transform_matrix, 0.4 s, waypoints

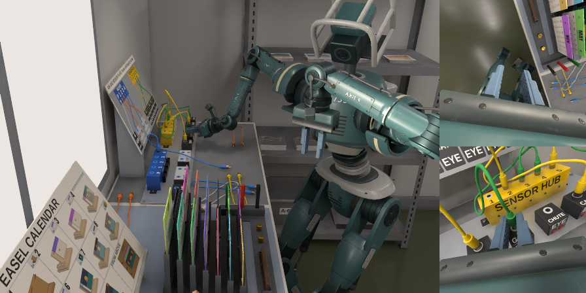R 243 -684 64, 55 -76 -34, -81 -59 1, 14. L 331 166 322, 0 0 -100, 34 -94 0, 32. Base. Camera 1121 914 807, -50 -76 -41, -84 54 2
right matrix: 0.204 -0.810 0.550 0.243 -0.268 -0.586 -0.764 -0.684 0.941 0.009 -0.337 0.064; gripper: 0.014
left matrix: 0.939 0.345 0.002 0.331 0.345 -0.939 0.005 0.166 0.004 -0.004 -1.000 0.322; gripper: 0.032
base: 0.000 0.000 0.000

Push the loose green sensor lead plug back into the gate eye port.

right matrix: 0.216 -0.808 0.547 0.242 -0.284 -0.589 -0.757 -0.682 0.934 0.008 -0.357 0.047; gripper: 0.007
left matrix: 0.939 0.345 0.001 0.331 0.345 -0.939 0.007 0.165 0.003 -0.006 -1.000 0.321
base: 0.000 0.000 -0.001
